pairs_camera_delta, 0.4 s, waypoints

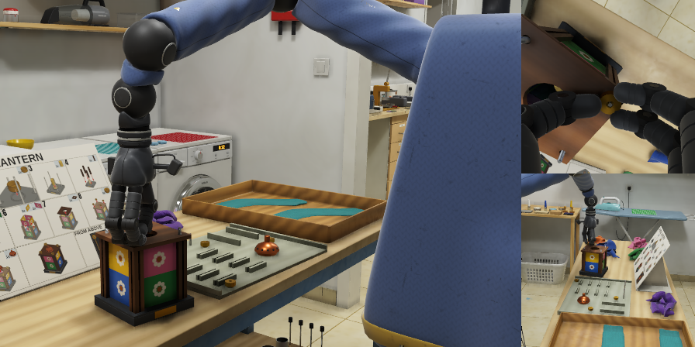R -228 123 1183, -2 98 19, -19 18 -96, 10, tips 0 -18 158, 15 15 160, -15 13 160. Camera 506, 2 -98 -19

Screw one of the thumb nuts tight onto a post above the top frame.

position x=+2 y=-1 z=-1 rotation rx=-1.2 ry=+45.8 rz=+8.6 grip=-10 thumb thumb_x=+0 thumb_y=+5 thumb_z=-3 index index_x=+0 index_y=-6 index_z=-3 middle middle_x=+0 middle_y=-5 middle_z=-3
